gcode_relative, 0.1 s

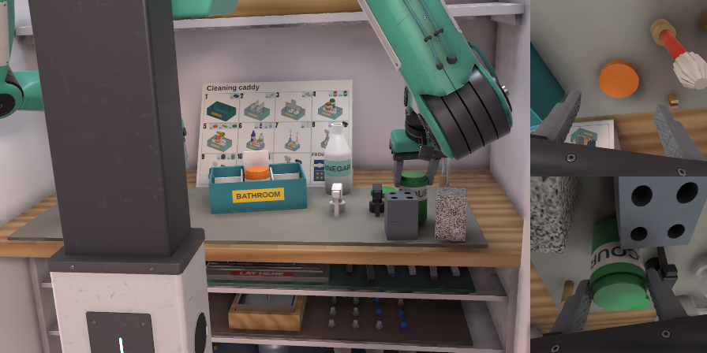R 426 -414 906, 41 8 -91, -20 98 0, 59. L 588 172 901, 20 -7 -98, 32 95 0, 80. Base. Camera -858 -316 1287, 95 16 -28, 15 -99 -5

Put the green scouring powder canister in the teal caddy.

T1 G91 G1 X6.1 Y4.0 Z19.5 A0.0 B0.0 C0.0 S48.9
